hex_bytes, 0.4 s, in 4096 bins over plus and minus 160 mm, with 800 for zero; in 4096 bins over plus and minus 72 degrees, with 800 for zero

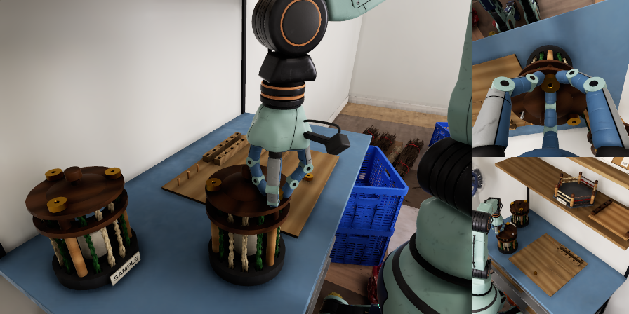R 63 266 383, 0 100 0, -96 0 -27, 20, tips 0 -18 146, 16 8 146, -16 10 146. Base. Camera 1258, 0 47 88, 100 0 0

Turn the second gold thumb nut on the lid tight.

7FD7F88028017FFDB1F6A8008008007F480780A7F77F380B800800800
